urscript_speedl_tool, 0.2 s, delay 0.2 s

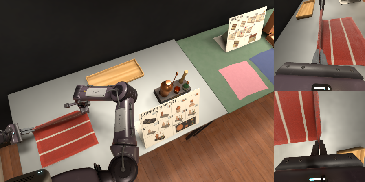R -280 1161 477, -17 98 8, -43 -14 89, 5. L -569 1168 340, 64 61 46, 42 23 -88, 3. Base. Camera 1260, 5 88 47, 100 -6 0

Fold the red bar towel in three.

speedl(in_tool([-0.010, -0.161, 0.090, -0.16, -0.01, -0.02]), a=5) # right
rq_move(255) # right
speedl(in_tool([-0.056, 0.167, 0.043, 0.12, -0.04, 0.18]), a=5) # left
rq_move(255) # left
set_base([0.000, 0.000, 0.00])
